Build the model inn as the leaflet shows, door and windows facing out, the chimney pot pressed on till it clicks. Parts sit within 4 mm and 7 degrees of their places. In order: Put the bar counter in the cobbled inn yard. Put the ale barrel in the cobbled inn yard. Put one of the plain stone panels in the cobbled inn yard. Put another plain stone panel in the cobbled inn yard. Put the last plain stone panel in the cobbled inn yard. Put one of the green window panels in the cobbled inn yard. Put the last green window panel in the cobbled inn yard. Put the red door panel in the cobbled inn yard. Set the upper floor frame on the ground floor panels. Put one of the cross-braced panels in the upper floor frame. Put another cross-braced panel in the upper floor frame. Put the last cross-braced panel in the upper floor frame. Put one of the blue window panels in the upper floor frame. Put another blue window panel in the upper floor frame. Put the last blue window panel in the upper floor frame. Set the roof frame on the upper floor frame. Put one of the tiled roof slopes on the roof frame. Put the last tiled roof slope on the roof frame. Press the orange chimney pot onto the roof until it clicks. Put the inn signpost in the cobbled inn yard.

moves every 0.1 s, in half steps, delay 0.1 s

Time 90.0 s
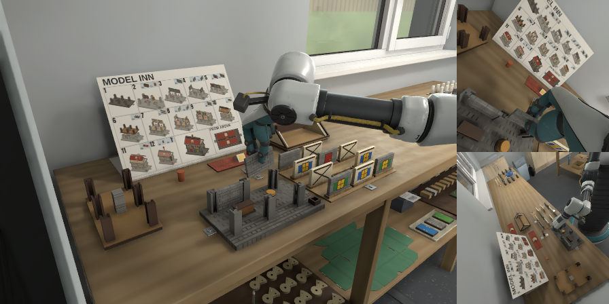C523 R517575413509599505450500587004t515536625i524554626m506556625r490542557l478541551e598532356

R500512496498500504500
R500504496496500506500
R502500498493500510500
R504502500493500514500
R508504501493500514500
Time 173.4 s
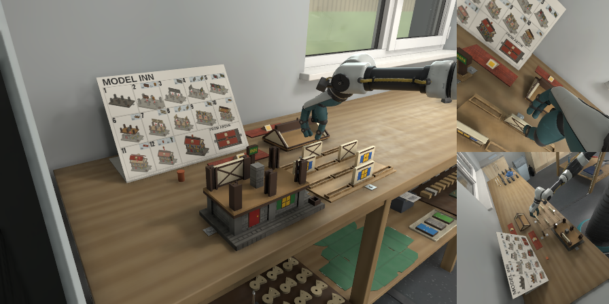C523 R563585466500600499444500583019t515530625i523564625m506564626r490540566l479539559e620521378

R502550498
R500534496
R500514496
hold
hold
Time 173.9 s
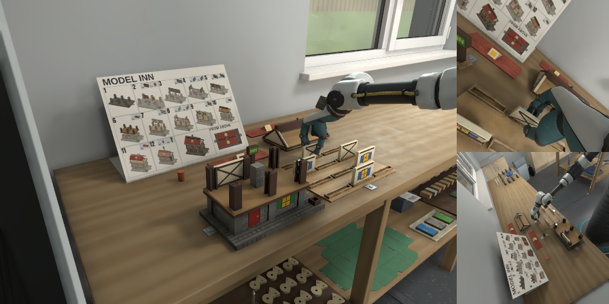C523 R564591466500600500444500583019t515530625i523564625m506564626r490540566l479539559e615523377

R500496498
hold
Rt500507500i500495500m500495500
hold
Rt500507500i500495500m500494500
Rt500506500i500495500m500494500
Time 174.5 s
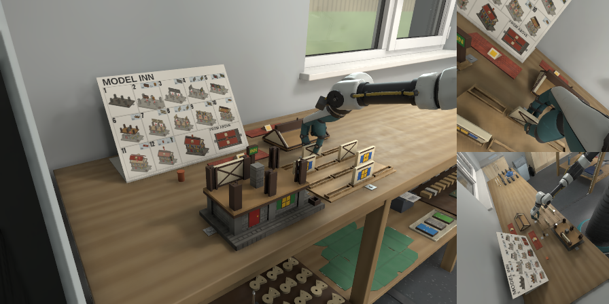C523 R563591466500600500444500583007t515537625i523559626m506559626r490540566l479539559e614523377

Rt500506500i500495500m500494500
Rt500502499i500494500m500499499
R500496496t501508497i500498499m500497498
Rt501512496i499497498m500496497r500501498l500500498
R500484496t501513496r500500497l501500497
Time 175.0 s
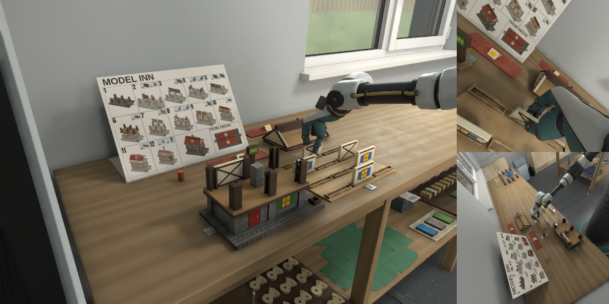C523 R563591466500600500444500583004t515538625i524557626m506557626r490540565l479539559e614523377

R500462496t501511497i499496498
R493432489m499495498r500500497l501501497
R482406477r500500497
R463400455502500498500
R446414434502500496500r500500497l500500498
